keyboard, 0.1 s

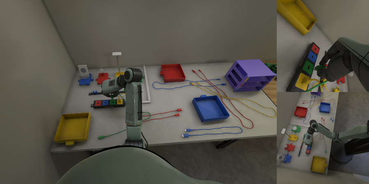R -166 643 483, -8 96 27, -100 -9 2, 3, tips 18 40 149, 22 70 151, 9 54 75, -14 52 67. Base. Head -17 51. Camera 720, 0 78 62, 100 0 0

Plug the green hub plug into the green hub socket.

> f1 s5 i3 e1 j1 x3
